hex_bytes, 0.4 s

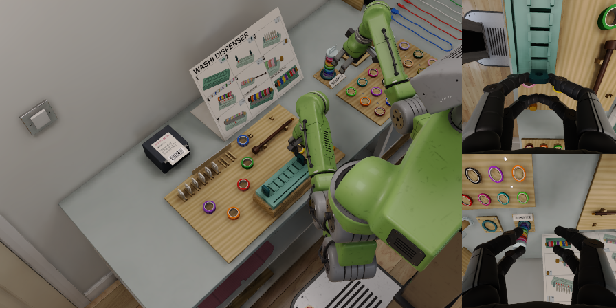R 333 1255 1156, -19 96 20, -74 0 -68, 50, tips 18 -33 147, 18 33 147, -18 33 147, -18 -33 147. L 179 1354 852, 0 100 0, -68 0 73, 23, tips 18 19 145, 18 -20 146, -18 -5 141, -18 5 140. Base. Camera 1462, -4 84 54, 100 5 0

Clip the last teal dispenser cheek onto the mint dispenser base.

80080080080080080099E800800800800800800800800800800800800800800800800800800C477FF9928BA8005DE92C8006A48D480095A8D3800800800
